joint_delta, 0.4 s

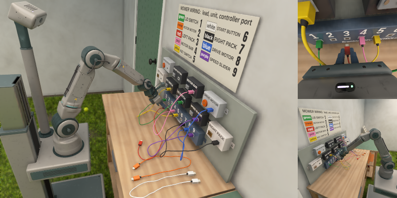R joints -20 22 -8 108 -30 11 40, 665 108 906, 67 0 -75, 1 -100 1, 17. Torso joints 375. Base. Camera 197 -908 1562, 29 83 -48, 95 -29 7

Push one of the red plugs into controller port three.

R500500500500500500500483 B500500500
